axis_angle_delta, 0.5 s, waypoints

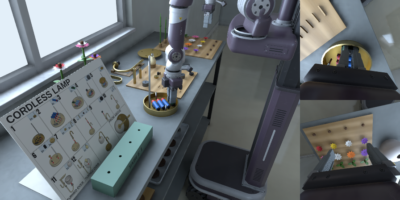R 338 -415 988, 0 0 -100, 0 100 0, 94. L 317 289 827, 0 -1 -100, -71 70 -1, 14. Base. Camera 25 1161 1421, 35 -76 -55, -91 -42 0

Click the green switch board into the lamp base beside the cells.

right position: 0.2 0.1 0.0; rotation: -0.55 0.83 -0.04 0.2
left position: 0.2 0.1 -0.2; rotation: -0.59 0.80 0.08 0.3; gripper: 0.7
base: 0.0 0.0 0.0
